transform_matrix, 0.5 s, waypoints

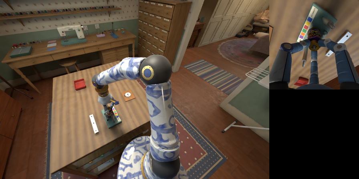R 452 191 123, 0 0 -100, -24 97 0, 22, tips 0 -19 146, 16 10 147, -16 10 146. Base. Camera 18 128 719, 67 -19 -72, -28 -96 0
matrix: -0.970 -0.244 -0.001 0.452 -0.244 0.970 -0.003 0.191 0.002 -0.002 -1.000 0.123; gripper: 0.022; thumb: 0.000 -0.019 0.146; index: 0.016 0.010 0.147; middle: -0.016 0.010 0.146
base: 0.000 0.000 0.000

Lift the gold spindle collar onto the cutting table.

matrix: -0.970 -0.244 -0.001 0.452 -0.244 0.970 -0.006 0.191 0.002 -0.006 -1.000 0.139; gripper: 0.007; thumb: 0.000 -0.009 0.143; index: 0.005 0.003 0.141; middle: -0.007 0.004 0.141
